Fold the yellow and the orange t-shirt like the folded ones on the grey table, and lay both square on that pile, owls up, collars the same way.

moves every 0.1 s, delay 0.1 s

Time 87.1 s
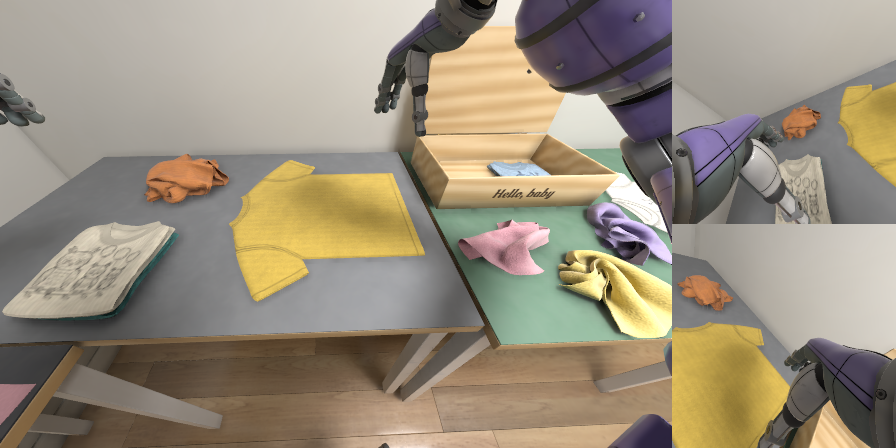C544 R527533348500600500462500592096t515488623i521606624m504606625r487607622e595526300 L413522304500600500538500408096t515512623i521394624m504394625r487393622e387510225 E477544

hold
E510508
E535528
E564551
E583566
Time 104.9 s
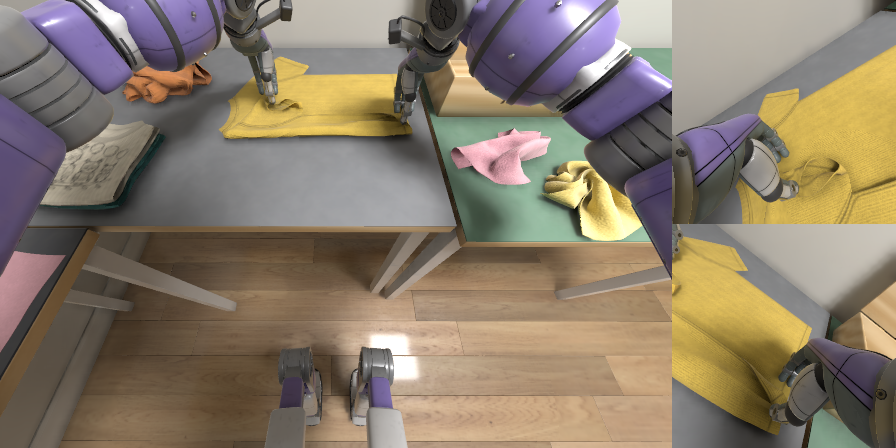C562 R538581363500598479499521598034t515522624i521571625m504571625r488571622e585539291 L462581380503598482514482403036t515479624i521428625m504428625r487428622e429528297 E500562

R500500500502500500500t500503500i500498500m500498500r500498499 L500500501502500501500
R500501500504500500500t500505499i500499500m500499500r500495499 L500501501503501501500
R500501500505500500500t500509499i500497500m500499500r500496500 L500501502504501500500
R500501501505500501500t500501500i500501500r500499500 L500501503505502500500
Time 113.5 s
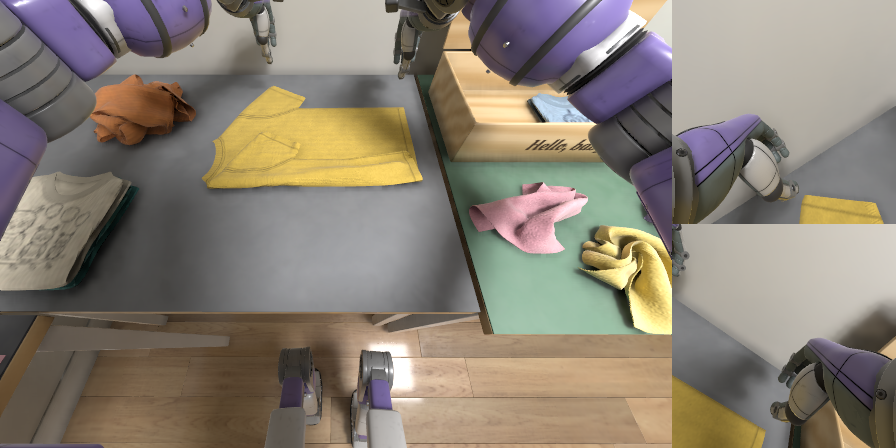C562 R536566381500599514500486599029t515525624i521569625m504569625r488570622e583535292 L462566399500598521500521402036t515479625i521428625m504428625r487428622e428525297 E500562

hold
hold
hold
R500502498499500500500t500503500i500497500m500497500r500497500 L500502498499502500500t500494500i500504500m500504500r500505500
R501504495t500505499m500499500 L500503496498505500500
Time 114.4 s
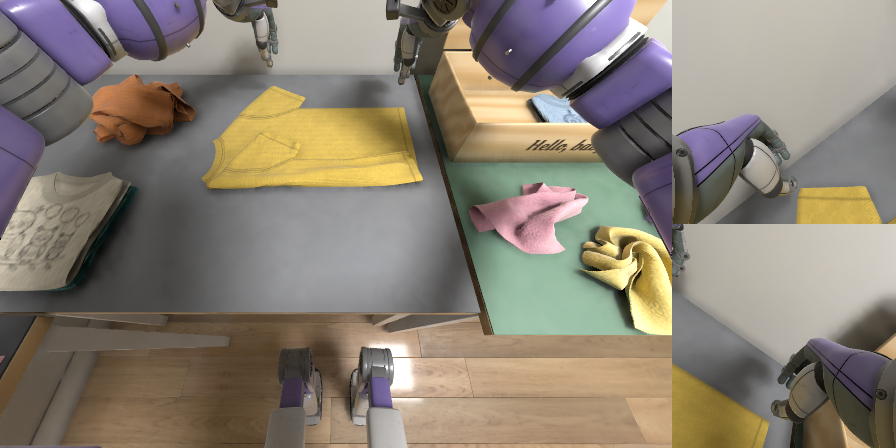C562 R536568379500599512499488599023t515529624i521566625m504567625r488567622e584536291 L462568396501599517490517402025t515472624i521432625m504432625r487433622e427526297 E500562

R501510492497500500500t500496501i500502501m500500501 L499510494496511501500t500496499i500502500m500501500
R501511492497500500500m500501501 L499511494495512501500t500492498i500505499m500503500
R501511493496500500500 L500511495495513501500t500502500i500499500m500499500
R501511494496500500500 L501511495495513501500t499506502i500498501m500500501
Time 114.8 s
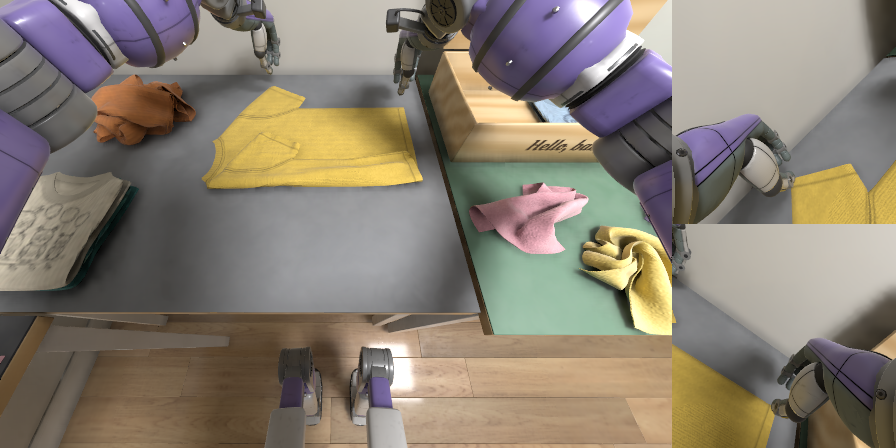C562 R537572375500600507499493600023t515528624i521566625m504566625r488567622e586538290 L462572394501599510474510404014t516465622i521437624m504434625r487433622e426528296 E500562

R501512495496500500500 L500512496495513501500
R500513496496500500500 L500513497495513502500
R500513498497500500500 L500512499496511502500t500501500
R500512499498500500500 L500512500496509501500
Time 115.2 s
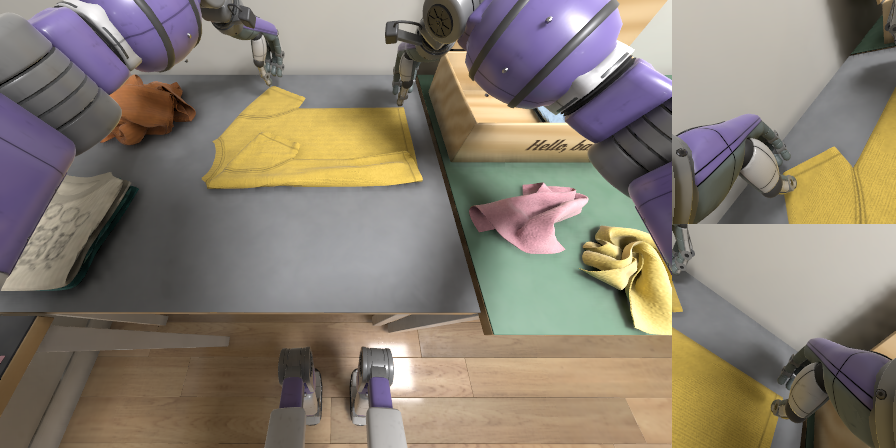C562 R537577373500600501500499600024t515527624i521566625m504566625r488567622e586539290 L462577392501600503457503410024t515472625i521433626m504434626r487433622e430530298 E500562

R500512500 L500512500497506500500
R500511500499500500500 L501512500
R500511500 L500511500
R500509500 L500510500
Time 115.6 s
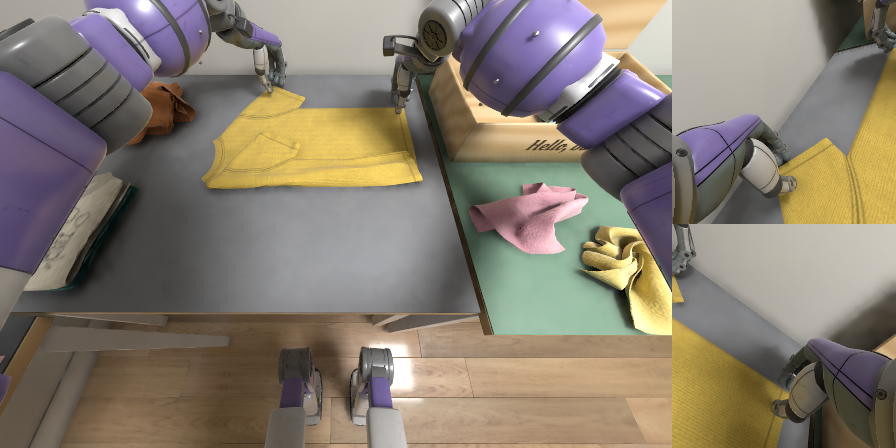C562 R537582373500600500500500600024t515527624i521566625m504566625r488567622e585541290 L462582392501600500450500413024t515472624i521433626m504434626r487433622e437531299 E500562

R500508500 L500508500
R500506500 L500506500
R500504500 L500504500
hold
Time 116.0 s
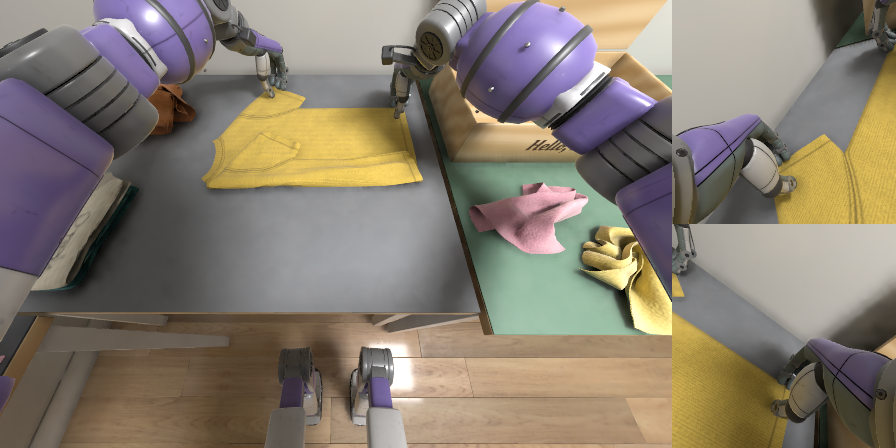C562 R537585373500600500499500600024t515527624i521566625m504566625r488567622e585542290 L462585392501600500450500413024t515473624i521434626m504434625r487433622e438533299 E500562

Lm500499500
hold
Rt499500500 Lt501500500
Rt500503500i500497500m500497500r500497500 L499503500t501497500i500504500m500502500r500504500
R500502499t500505500i500495500m500495500r500495500 L499503499t500495500i500506500m500504500r500506500
R500502498i500495500m500495500r500495500 L498503497t500495500i500506500m500505500r500506500
R500502497t500504500i500494500m500495500r500495500 L497503497t500495500i500506500m500504500r500506500
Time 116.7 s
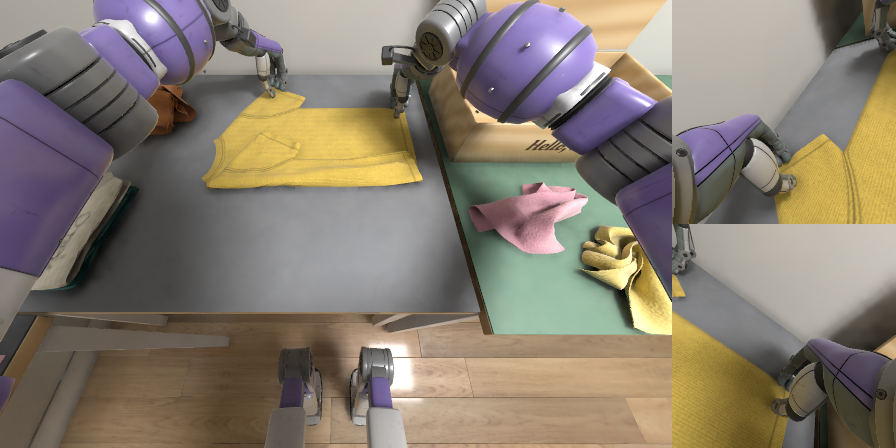C562 R537585373500600500499500600017t515530624i521563626m504563625r488563622e585542290 L462585392501600500450500413017t515470625i521438626m504437625r487437622e438533299 E500562

R500502496t500504500i500494500m500495500r500495500 L498503497t500495500i500506500m500504500r500506500
R500503496t500504500i500494500m500495500r500495500 L498503497500500501500t500496500i500506500m500504500r500506499
R500502497t500504500i500494500m500495500r500495500 L498503497t500495500i500507500m500504501r500506499
R500502497t500504501i500494500m500495500r500495500 L497503497t500495500i500507499m500504500r500506500
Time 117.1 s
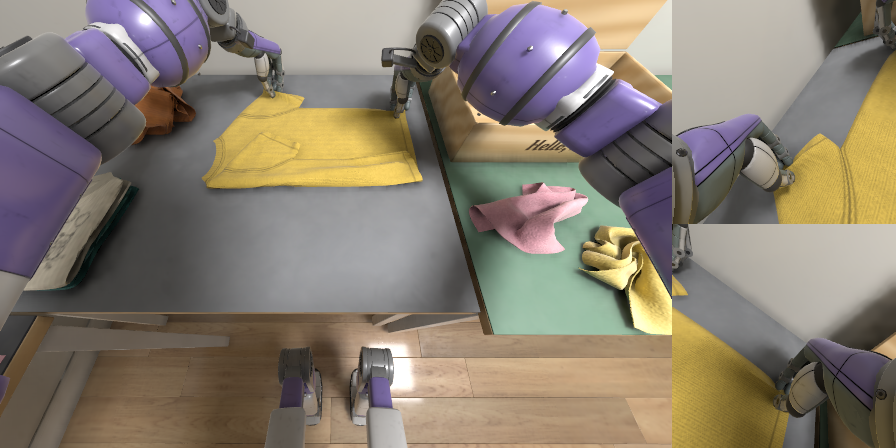C562 R537585371500600500499500600006t515535624i521556626m504556625r488557622e586542289 L461585391500600500450500413006t515464625i521445626m504442625r487445622e434534298 E500562

R501502497t500504500i500493499m500495500r500495500 L497503497t500495500i500508498m500505500r500505500
R501503497t500505500i500493498m500494500r500495500 L498503497t500494500m500505500r500505500
Rt500506500m500494500r500495500 Lt500493499i499503499m500505500r500504500
Rt500505500i499496499m500497499r500495500 Lt500496499m500506500
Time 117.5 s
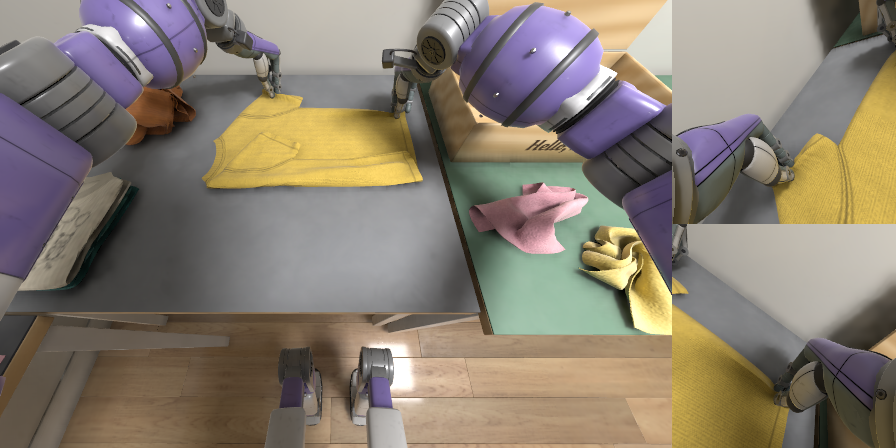C562 R537585370500600500499500600000t515538625i522552626m504551626r488551622e587542289 L461585390500600501450500413000t515461626i522448626m504447626r487451622e431534298 E500562

Rt502515495i498489496m501495497 Lt500495498i499504498m500502499
Rt503527488i498482492m501491495 Lt502483494i499511496m500504497
Rt505536482i497477489m501488494 Lt503471488i498517493m501507496
Rm501488494 Lt505463482i498522490m501510495
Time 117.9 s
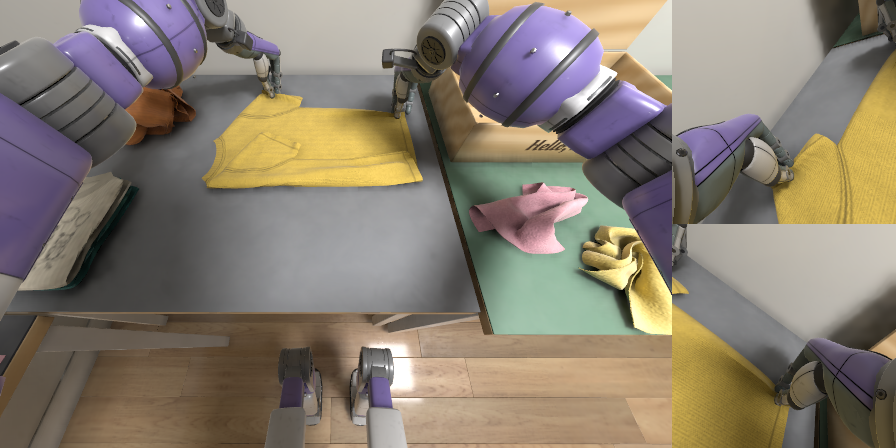C562 R537585370500600500499500600000t513539625i520551626m504550626r488547622e587542289 L461585389500600500450500413000t514461625i522448626m504449625r487453622e431534298 E500562

hold
R500503500t505535482
Li496520490
hold
hold
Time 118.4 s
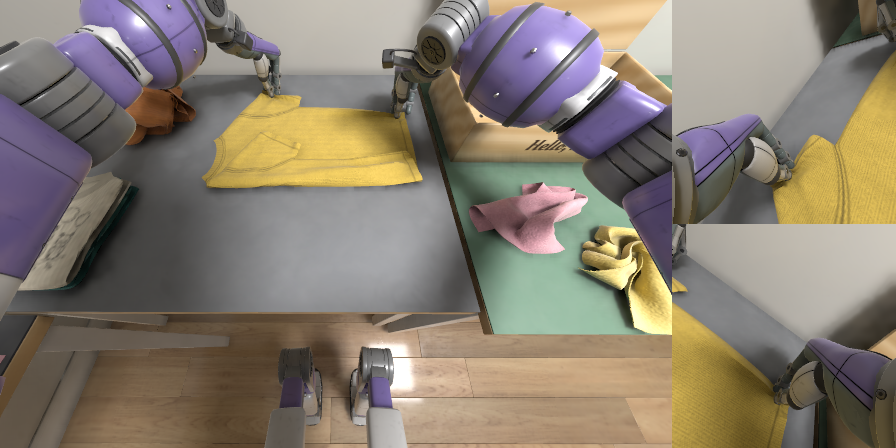C562 R537585370500600500500500600000t515539625i522550626m508550626r488547622e587542289 L461585389500600500450500413000t512459625i522450626m503448626r487453622e431534298 E500562

R500501500 L499498499500498500500
R500498499501499500500 L499492497501497499500
R500495498 L498486494501496499500e480492494
R500492498502499500500 L499482491502496499500
